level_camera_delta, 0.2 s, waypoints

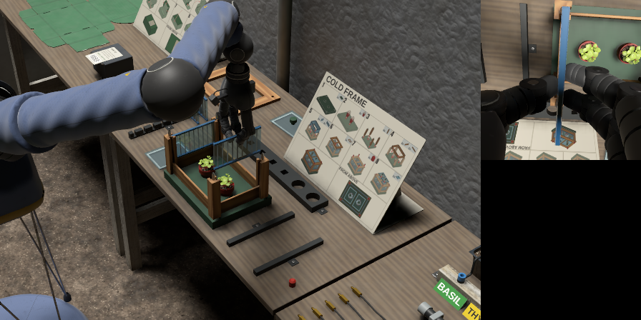R -14 1184 1644, -1 100 0, -55 0 84, 1, tips 0 -12 176, 15 11 178, -15 11 178. Base. Camera 2237, 0 61 79, 100 1 0

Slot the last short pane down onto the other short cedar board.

R501513500500501499499t500510496i500492497m500491496 B500500500
